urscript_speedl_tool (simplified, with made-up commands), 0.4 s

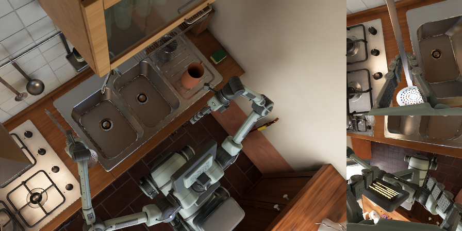R 322 1135 294, -37 88 -31, 71 48 52, 116. L -264 1367 209, -35 85 39, 75 1 66, 13. Camera 1548, 17 95 25, 98 -18 0

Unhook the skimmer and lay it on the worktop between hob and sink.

right: speedl(in_tool([0.000, 0.000, 0.000, 0.00, 0.00, 0.00]), a=5)
right: rq_move(0)
left: speedl(in_tool([-0.094, -0.056, 0.111, -0.01, -0.69, 0.00]), a=5)
left: rq_move(255)
